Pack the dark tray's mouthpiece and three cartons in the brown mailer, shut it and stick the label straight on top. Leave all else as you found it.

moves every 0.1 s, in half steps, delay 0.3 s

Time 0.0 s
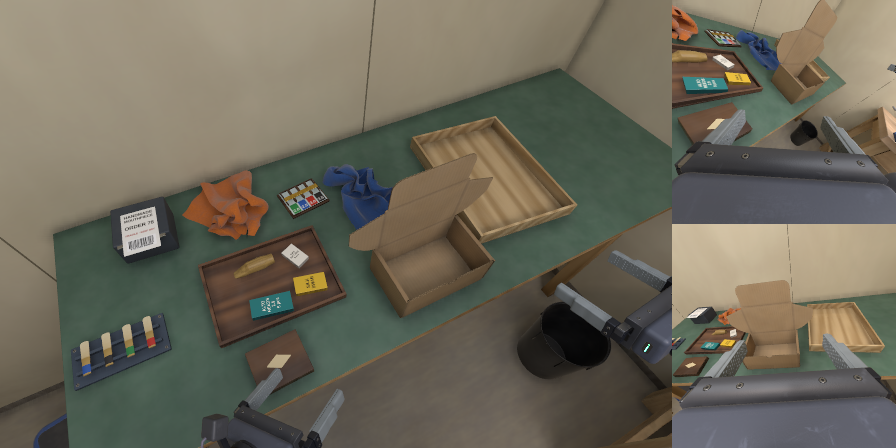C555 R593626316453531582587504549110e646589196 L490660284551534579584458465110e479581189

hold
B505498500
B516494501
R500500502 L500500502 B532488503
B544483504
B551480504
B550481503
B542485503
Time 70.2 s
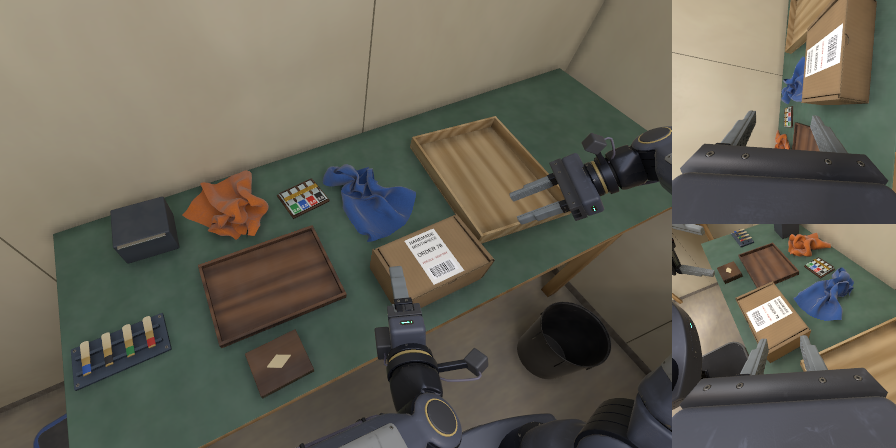C555 R589647363423564501501500600048e618579292 L526648320499531595515594469079e465591235

hold
R500498498
hold
hold
hold
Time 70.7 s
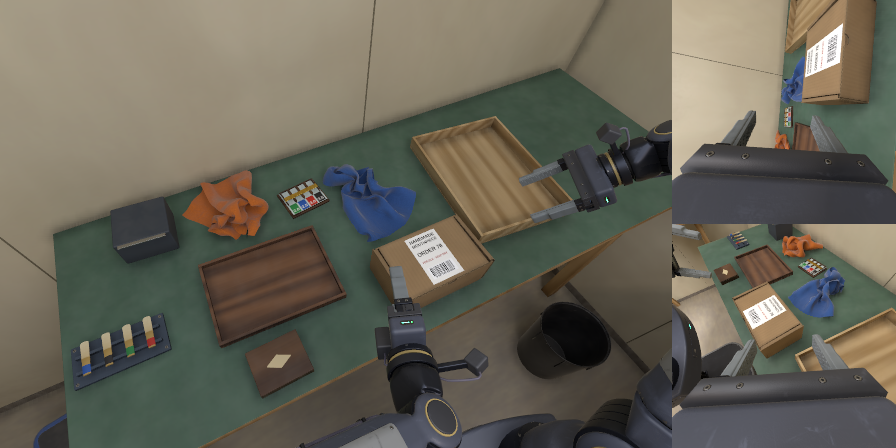C555 R593645366423564502503500600080e618580293 L526648320499531595515594469079e465591235

hold
hold
hold
hold
hold
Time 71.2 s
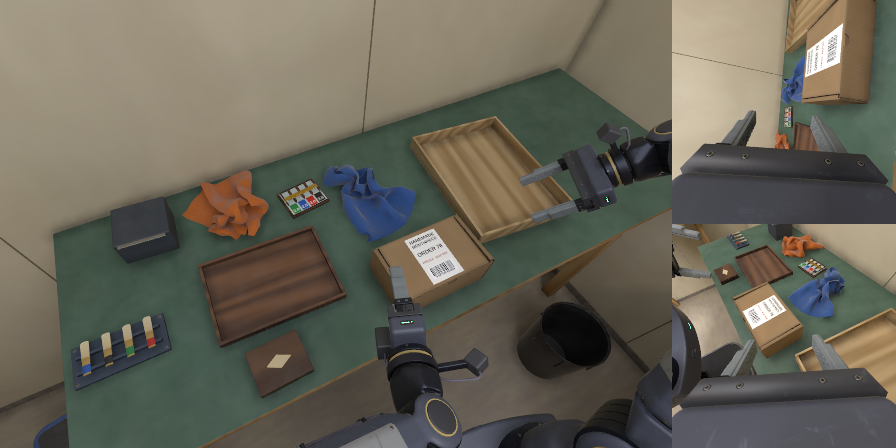C555 R593645366423564502503500600080e618580293 L526648320499531595515594469079e465591235

done
